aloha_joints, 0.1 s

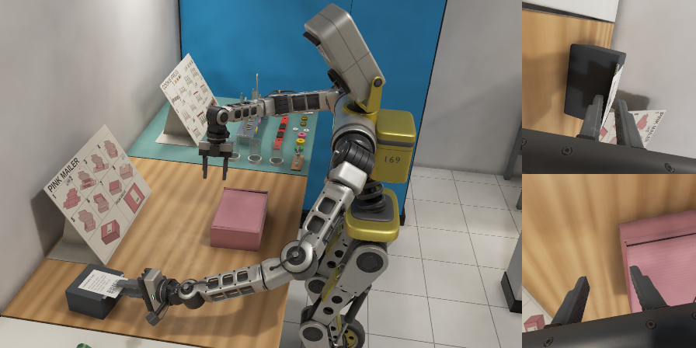R joints 68 24 -69 83 78 -86 -40, 494 -50 135, 0 28 -96, -100 -7 -2, 56. L joints 28 49 -33 53 -13 20 -23, 624 470 79, 96 -16 -21, 21 -4 98, 18. Torso joints 444. Base. Camera 122 1460 1099, 12 -84 -52, -99 -16 3
[0.490, 0.855, -0.582, 0.931, -0.233, 0.341, -0.396, 0.16, 1.182, 0.423, -1.199, 1.457, 1.361, -1.497, -0.703, 0.50, 0.444, 0.000, 0.000, 0.000]

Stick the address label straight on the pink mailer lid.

[0.494, 0.853, -0.584, 0.924, -0.234, 0.344, -0.395, 0.00, 1.183, 0.421, -1.199, 1.453, 1.361, -1.497, -0.704, 0.50, 0.444, 0.000, 0.000, 0.000]
